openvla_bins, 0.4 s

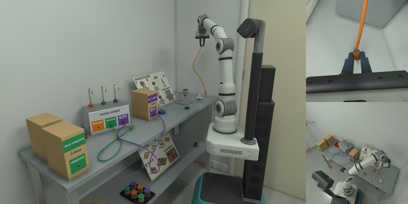R 415 -486 1741, 15 63 76, -98 -3 21, 15. Base. Camera 1370, -4 -96 -29

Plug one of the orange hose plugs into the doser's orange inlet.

128 128 128 128 128 128 0 119 127 139
